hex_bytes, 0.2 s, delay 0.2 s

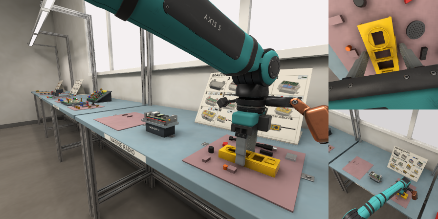R 218 196 377, 0 100 0, 71 0 70, 70. Camera 216, 0 18 98, 100 1 0

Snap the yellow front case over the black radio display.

80C80575F80580179D952
